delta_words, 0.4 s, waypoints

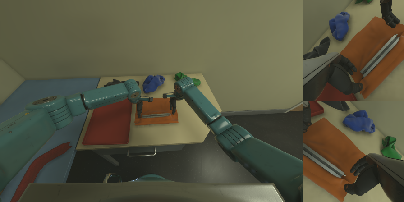R 131 572 384, 0 91 -40, 0 40 91, 36, tips 15 22 124, 21 72 125, 4 72 125. L -72 572 362, 0 92 -40, 0 -40 -92, 35, tips 15 -21 124, 21 -71 125, 4 -72 126. Base. Head 0 52. Camera 1428, 0 78 62, 100 0 0

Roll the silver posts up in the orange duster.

R up 30 away 8 tipaway 6 close 1t500499499i500500500m500500500 L up 30 away 11 tipaway 5 open 1t500501501i500500500m500500500 B500500500 E500500
